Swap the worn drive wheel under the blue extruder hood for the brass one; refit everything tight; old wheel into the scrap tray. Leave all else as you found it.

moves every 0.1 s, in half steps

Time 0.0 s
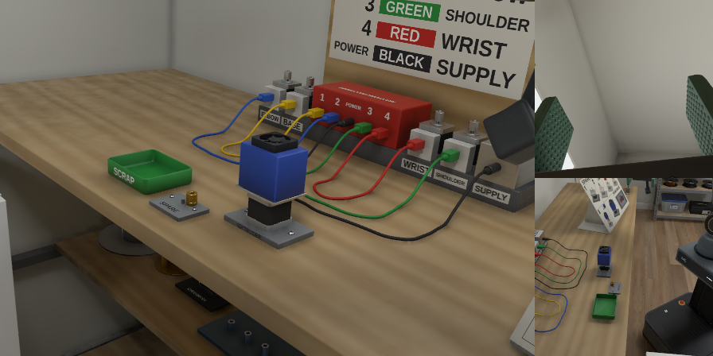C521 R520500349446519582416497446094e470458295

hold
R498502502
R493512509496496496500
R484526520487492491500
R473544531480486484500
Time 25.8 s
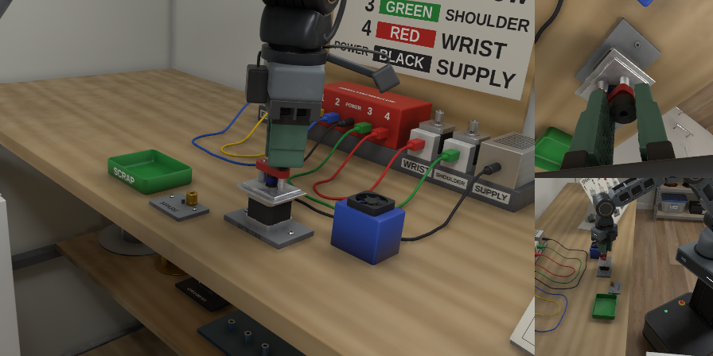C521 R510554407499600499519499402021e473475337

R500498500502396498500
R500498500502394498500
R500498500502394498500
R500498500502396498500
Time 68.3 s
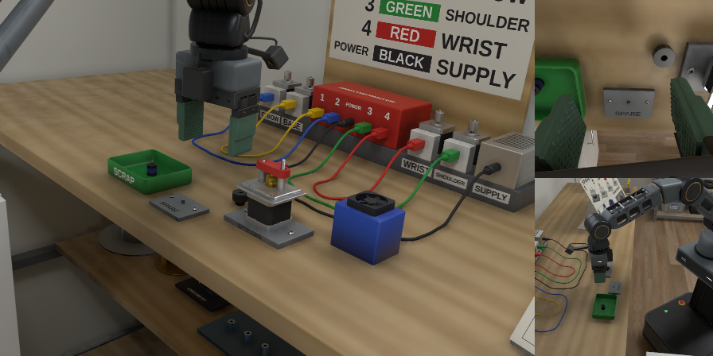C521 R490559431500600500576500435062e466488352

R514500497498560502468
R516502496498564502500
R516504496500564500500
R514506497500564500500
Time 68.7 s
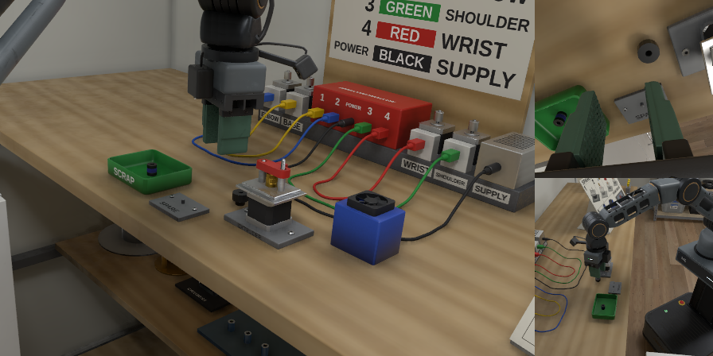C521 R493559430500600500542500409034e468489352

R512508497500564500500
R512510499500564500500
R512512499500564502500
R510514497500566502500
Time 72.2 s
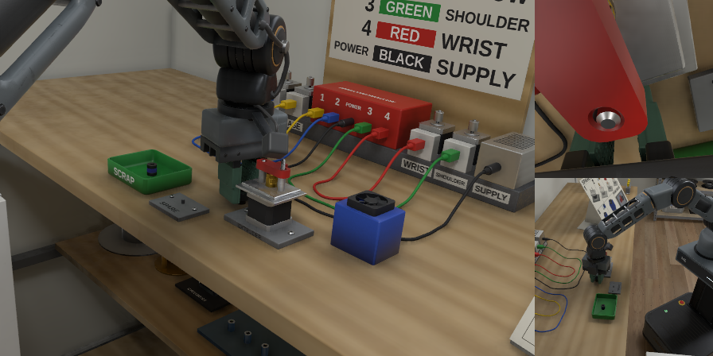C521 R498574427500600500416500445020e471493354

R500480498500470500500
R500476498502454500500
R502474498502444498500
R502474498500436498500
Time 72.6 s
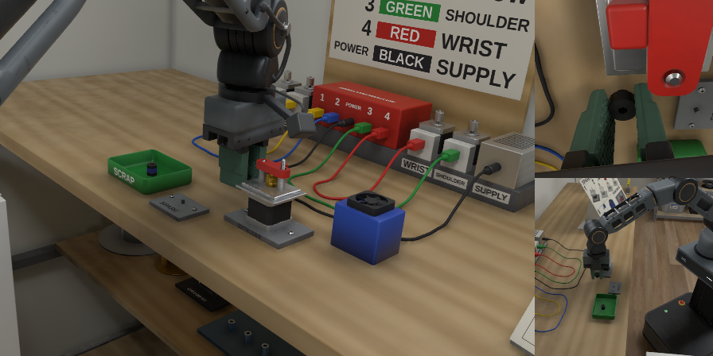C521 R498569427500600501442500419020e471490352

R502476498500434500500
R502476498500434500500
R502474496500434498500
R504474496500432498500
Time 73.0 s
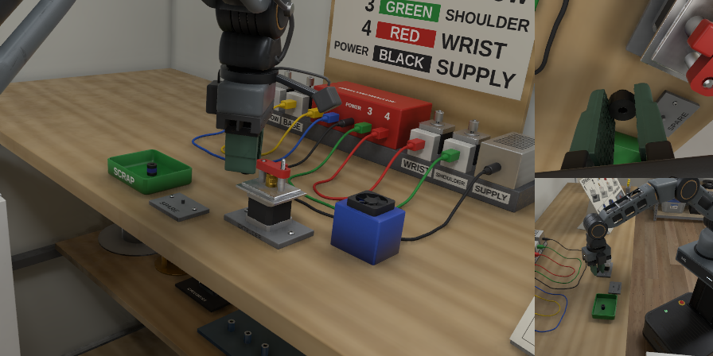C521 R498563426500600500489500401020e470488351

R503476494500432498500
R505478491500434500500
R505478491500434500500
R505478491500434498500
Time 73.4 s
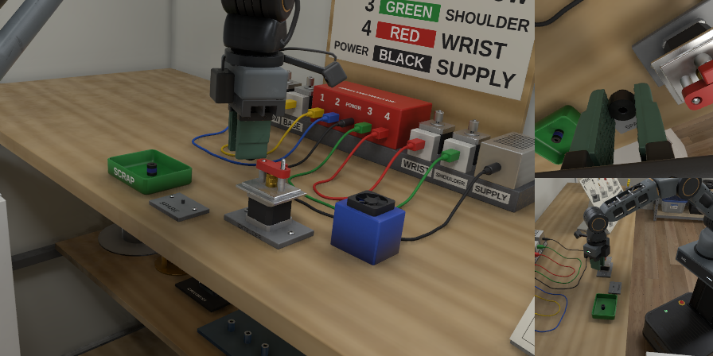C521 R500558424500600500540500408020e470486349

R505478489502432498500
R507478487502432500500
R509482487500434500500
R511482487500434498500
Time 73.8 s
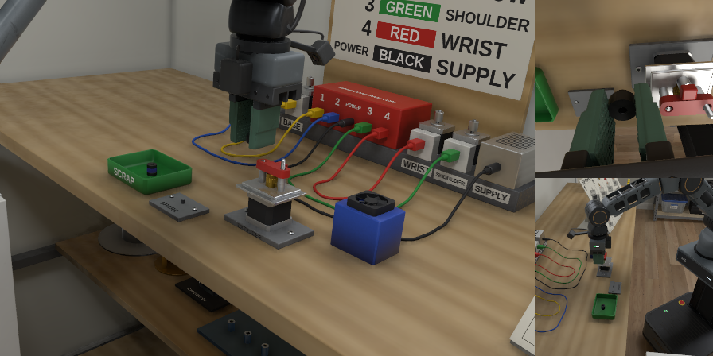C521 R501554422499600500580501440020e470483346

R510482485500432498500
R510484483500434498500
R510488483500434498500
R510488481500432498500
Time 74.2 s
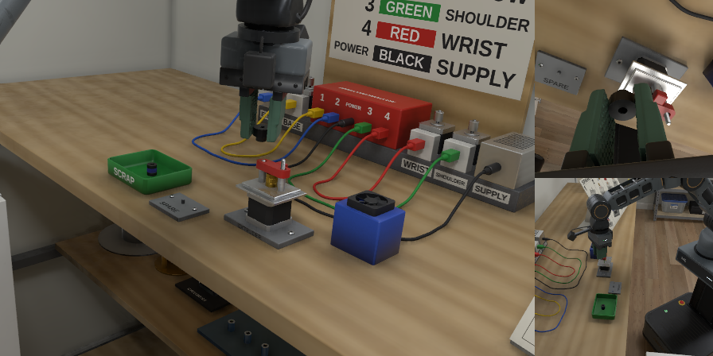C521 R503551418500600500599500487020e471480343

R512490481500432498500
R514490480500434500500
R514494478500434500500
R512494479500434498500
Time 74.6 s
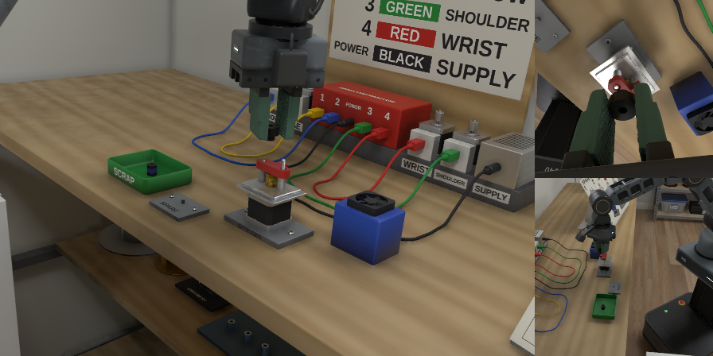C521 R506549413500600500593500537020e471477340

R512494479500432498500
R514496478500432498500
R514498478500434498500
R512502481500434498500
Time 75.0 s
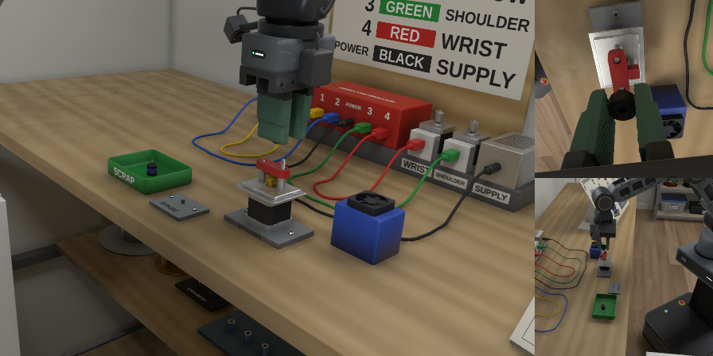C521 R509548409500600500562500578020e472475337

R510506485500442500500
R509510487500456500500
R503510492500472500500
R502510496500486500500
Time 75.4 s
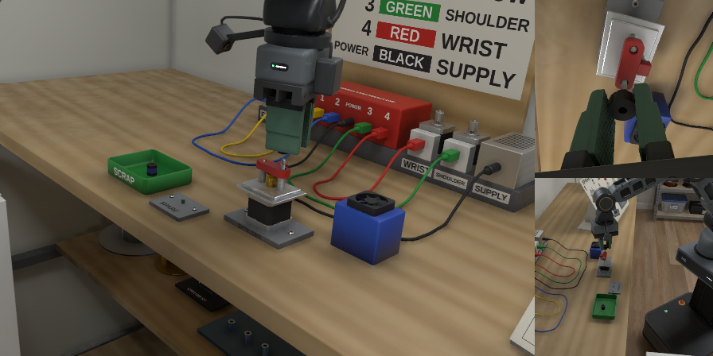C521 R510550406500600500537500593020e472474336

hold
hold
hold
hold
R500502502502500498500
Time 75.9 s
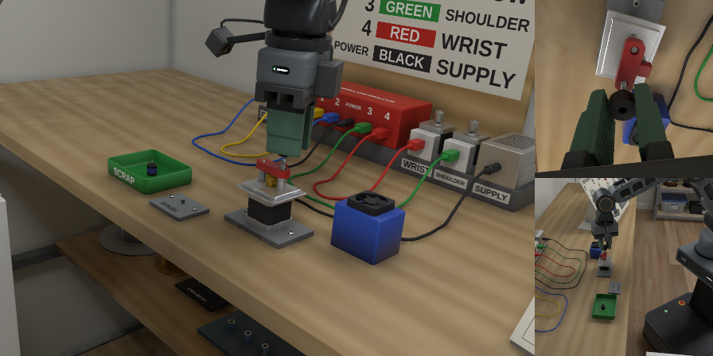C521 R511551406500600500536500593020e472474336

R500506504
R498510502
R500512500
R500510500
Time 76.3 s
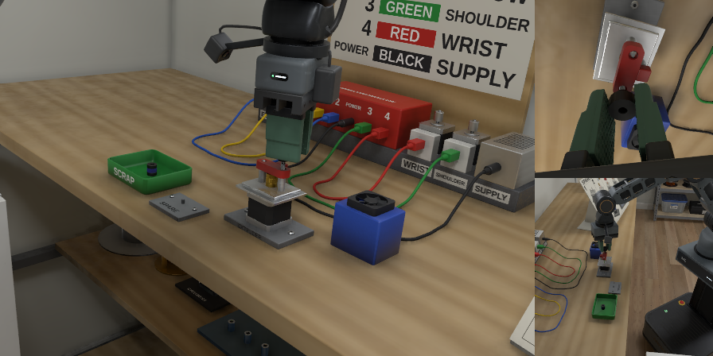C521 R510553407501600501536499593020e472474336

R500512500
R500510500
R500508500
hold
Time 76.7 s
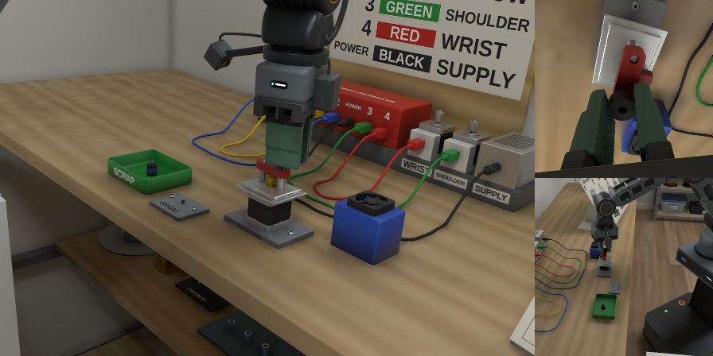C521 R511554406501600500536499593020e473475337

hold
R498504500500546500500
R498504498500592502500
R498504498500606502500
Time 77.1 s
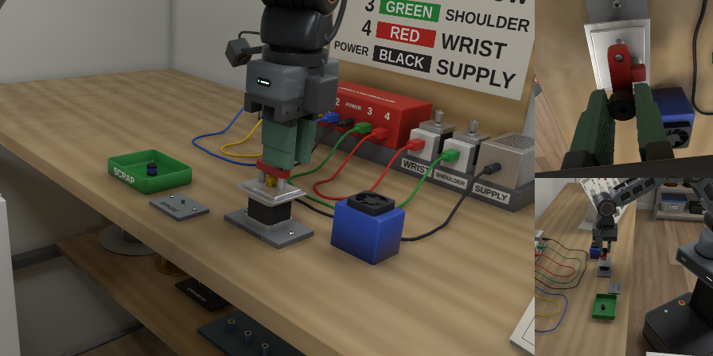C521 R510554406501600500572499569020e472474336

R498502500500608502500
R496502500502608504500
R496502500502608504500
R496502502500610504500
